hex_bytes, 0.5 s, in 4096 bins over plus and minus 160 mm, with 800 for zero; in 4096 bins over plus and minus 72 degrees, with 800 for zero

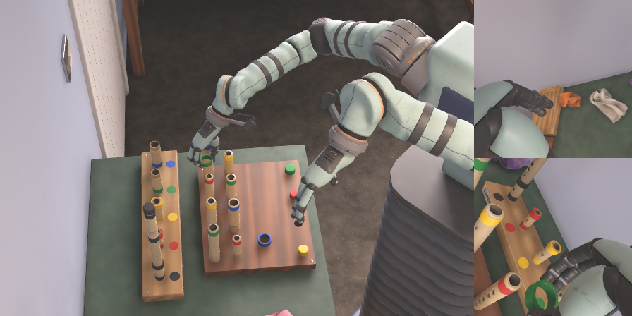R -93 1521 1265, 1 100 0, -82 1 -57, 25, tips 13 19 104, 20 56 105, 6 55 105. L 127 1071 803, 0 100 0, 69 0 73, 81, tips 13 10 103, 18 -89 104, 3 -90 105. Base. Camera 1668, -1 77 64, 100 1 0

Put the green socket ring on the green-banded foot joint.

465CAB7F9800800800E038008008008008008008008008007FB8047FE800800800000800800800800800800800800800800800800
